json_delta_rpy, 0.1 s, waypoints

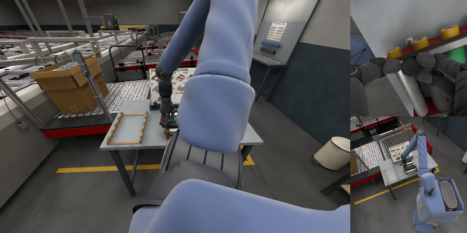R 310 -709 98, -1 1 -100, -11 -99 -1, 23, tips 0 -23 160, 15 21 161, -15 23 161. Base. Head -74 37. Camera 76 -92 652, 22 -77 -60, -96 -28 0

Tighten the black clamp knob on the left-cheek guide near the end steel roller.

{"arm": {"position": {"x": -0.2, "y": 0.1, "z": -0.9}, "rotation": {"roll": 0.1, "pitch": -0.1, "yaw": -0.5}, "grip": 0.04, "thumb": {"thumb_x": 0.0, "thumb_y": 14.9, "thumb_z": -10.1}, "index": {"index_x": 0.0, "index_y": -11.2, "index_z": -7.1}, "middle": {"middle_x": 0.0, "middle_y": -11.7, "middle_z": -7.1}}, "base": {"forward": -0.1, "left": -0.1, "turn_left": -0.1}, "head": {"pan": 0.8, "tilt": 0.1}}
